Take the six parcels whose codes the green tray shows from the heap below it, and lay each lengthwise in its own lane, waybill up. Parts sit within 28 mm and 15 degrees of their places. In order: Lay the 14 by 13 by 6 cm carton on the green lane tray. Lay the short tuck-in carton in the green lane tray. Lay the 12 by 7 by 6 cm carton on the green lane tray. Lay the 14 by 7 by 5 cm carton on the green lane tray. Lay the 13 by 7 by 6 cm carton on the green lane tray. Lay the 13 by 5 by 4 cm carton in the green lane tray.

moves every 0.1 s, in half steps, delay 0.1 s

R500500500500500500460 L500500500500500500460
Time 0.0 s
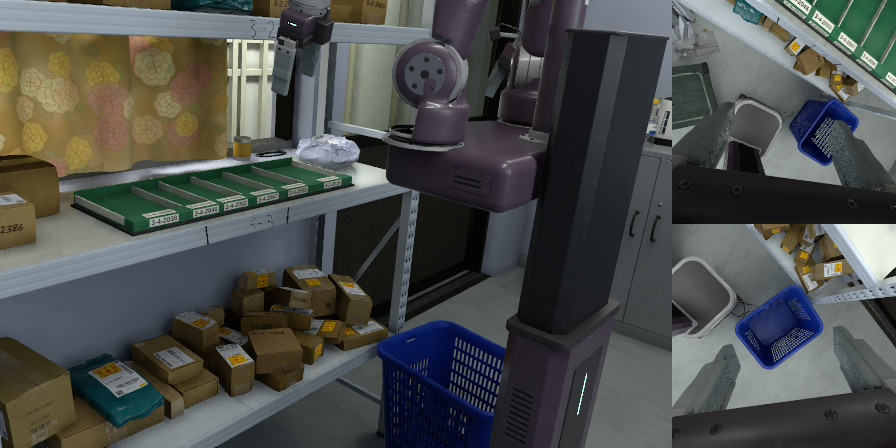C518 R598541628469594514474477594094e601438571 L482528529485594532537475589094e546437493

R505502513500498496460 L486508499494508501460
R511506531501494488460 L462522498487518505460
R514510548502492480460 L444534499481528508460
R515512556502488474460 L434542500475536510460
R517512558505486472478 L432544502475540512475
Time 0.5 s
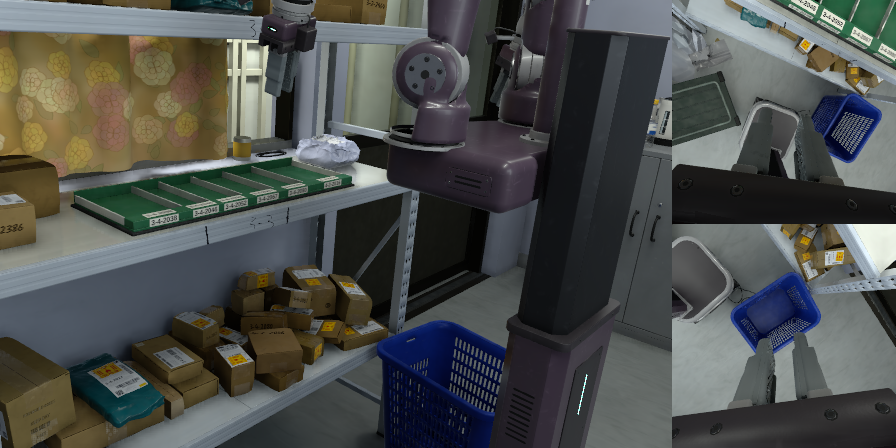C518 R601543636481597513466481592013e602439579 L472535529486597522555488583014e531437498

R519510558507484471500 L437544504477542514500
R519508554511482469500 L447542505478542516500
R517506550513480469500 L455540506480544518500
R514504548517480469500 L465538509484544519500
R511502549519480472500 L475534514486544519500
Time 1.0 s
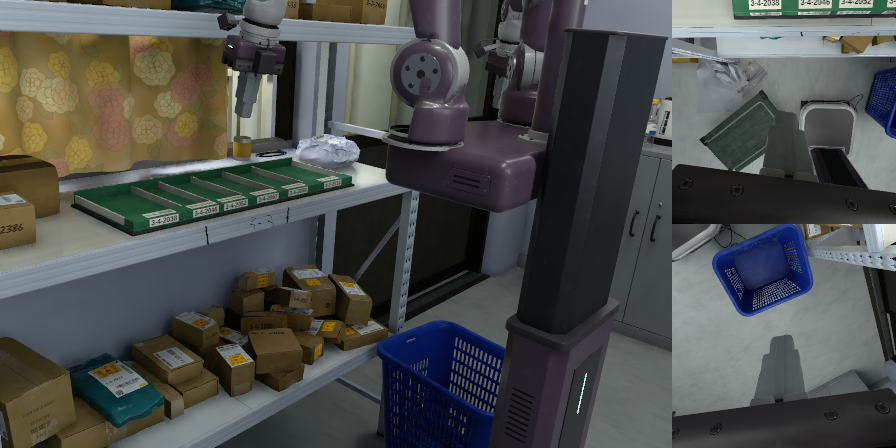C518 R605546651505598521446485583000e600441588 L458546531480597510582511555000e514441505

R503500549520476476500 L484530517490544519500
R496498544522474482500 L496528522492544519500
R487494535523474486500 L506526525496542520500
R481492526521472490500 L515522528498544520500
R473488513521470494500 L525516531502544520500
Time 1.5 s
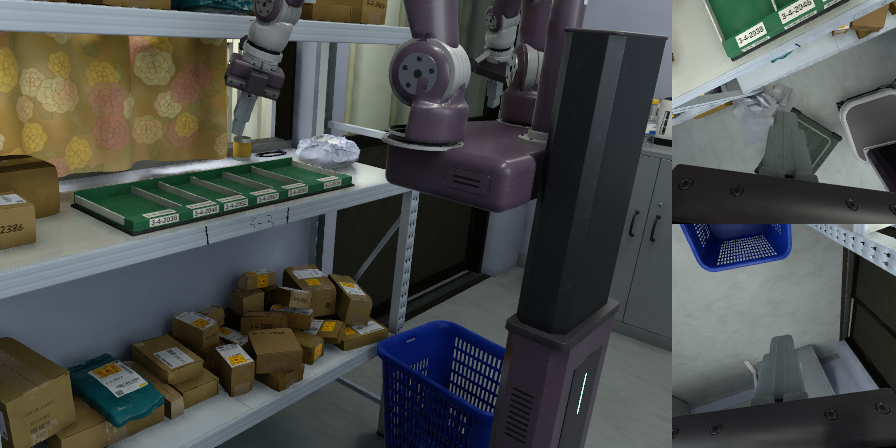C518 R603545662513590541426482565000e598442590 L457554537468594514594529518000e511443510

R466486503518470498500 L535512537506544521500
R458484494516468502500 L544508542508546521500
R453482487514466505500 L550506545512546523500e520508502
R450482481511464507500 L554500549514546523500e522510496
R446482479509464509500 L553492551516546522500e522508498
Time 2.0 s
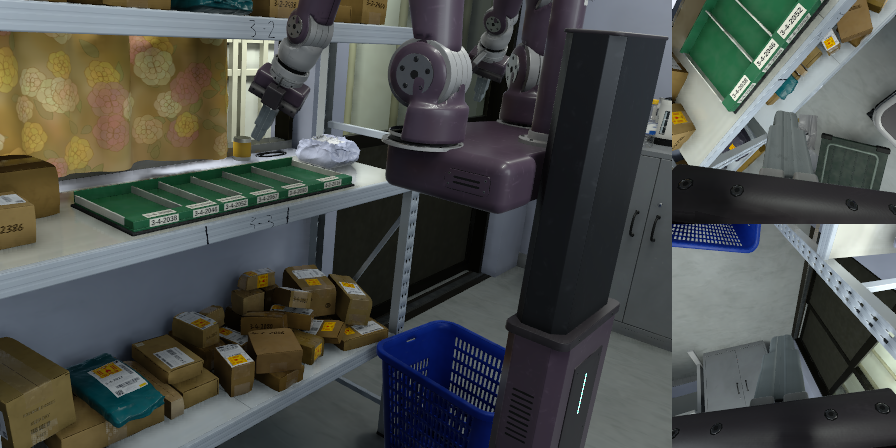C518 R592541661498584555411473537000e598441582 L468556548460584536586548483000e516445510

R442480478507464509500 L549484553516546522500
R440482476505462511500 L541480552516544524500
R436484474503460510500 L531476549516542526500
R436482472501460510500e502500480 L522472546516542526500
R439478470501460508500 L514466542514542525500e494502499
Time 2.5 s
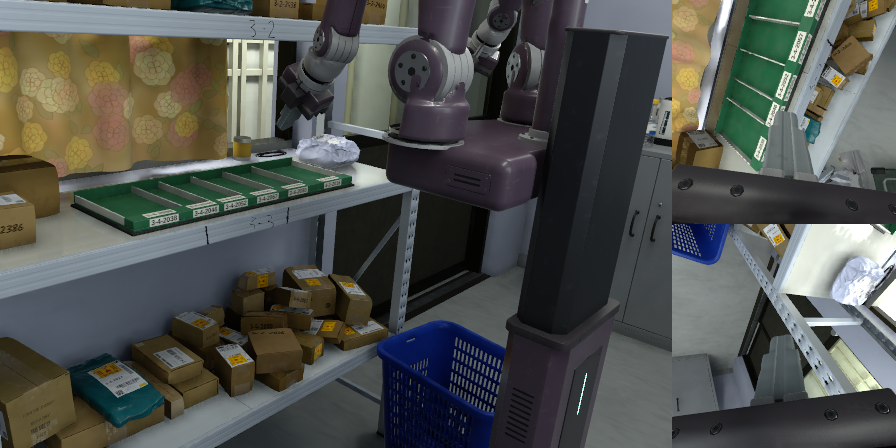C518 R575536655472580554407465504000e598437578 L477550562462569562561569461000e519446510

R441474466501460508500e502500480 L509460537512542525500e494498497
R443470464503460508500e502500476 L505454535509542527500
R447472463503460508500e504504474 L503452528507542527500
R449468461503460506500e504502474 L504446522503542528500
R452468459503462506500 L504444516501542528500
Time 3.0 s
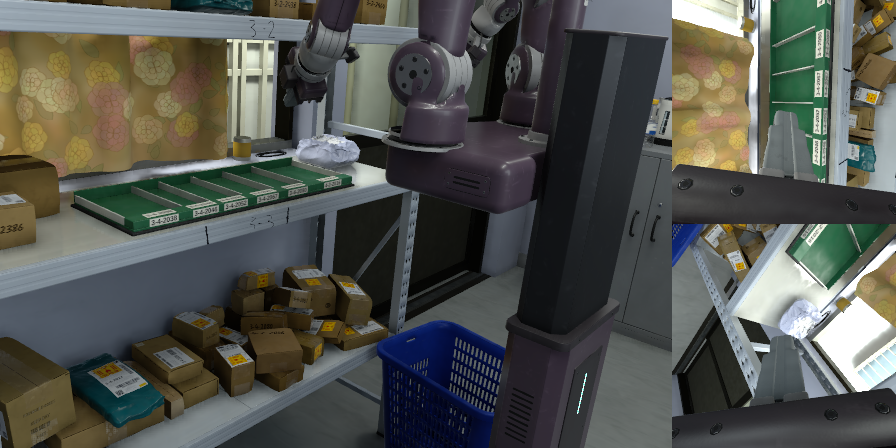C518 R560529646450576541414460470000e599437572 L479539570474556578525582449000e520444507

R452464455503462506500 L505442511497542528500
R454462451503462506500 L508442505493540527500
R453460447500462504500 L510442499491540527500
R453458441496464502500 L515440495490540525500
R454452433494464499500 L517442490486540525500e536480479
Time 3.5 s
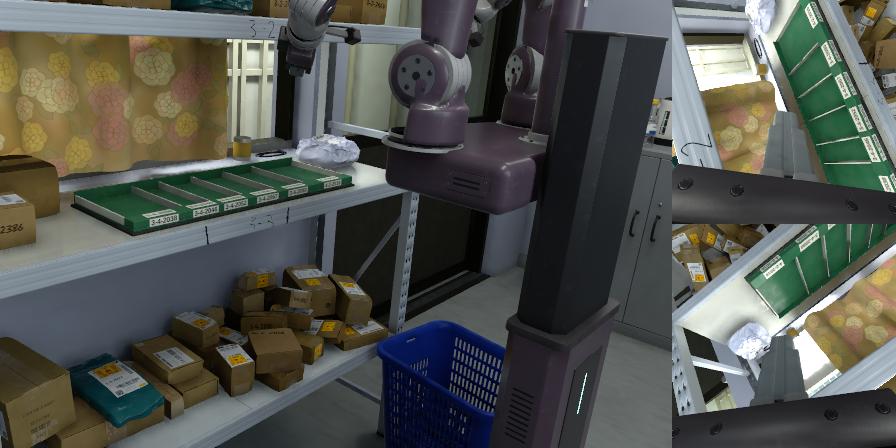C518 R548519632437574523430458443000e600437564 L482524572491557582484580443000e527440501

R455448423492464497500 L519440486483540527500e540482478
R455444419490466497500 L524440482483540527500
R457446422490466497500 L528442479482538524500
R463448426492468495500 L531442475480538524500
R466450430492472495500 L531440473478536524500
